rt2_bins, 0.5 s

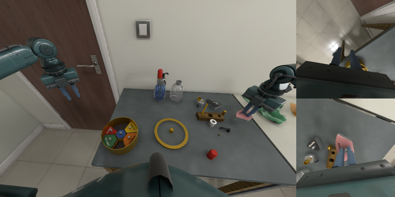R 467 -439 824, 1 0 -100, -87 -50 -1, 11. L 451 382 890, 0 0 -100, 59 -81 0, 26. Base. Camera 113 7 1206, 74 6 -67, 8 -100 0

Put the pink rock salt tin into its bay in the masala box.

0 57 185 154 128 127 120 254 128 128 128 128 128 128 194 128 128 128
